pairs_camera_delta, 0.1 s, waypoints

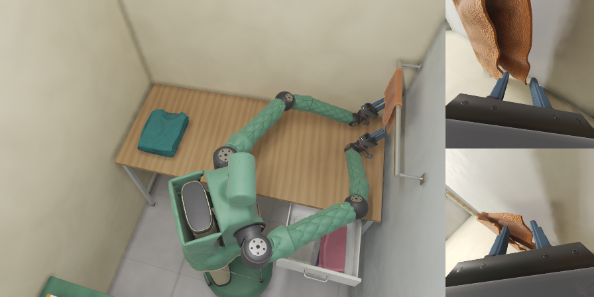R 912 -92 1872, 63 -50 -59, 76 25 60, 44. L 965 -276 1968, 63 -45 -63, 77 30 56, 44. Base. Camera 2698, -10 -53 -84

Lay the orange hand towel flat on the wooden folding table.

R: position x=+16 y=-9 z=-9 rotation rx=-0.1 ry=-0.6 rz=-0.1 | L: position x=+16 y=-8 z=-10 rotation rx=-0.2 ry=-0.2 rz=-0.1 | base forward=+0 left=+0 turn_left=+0.0
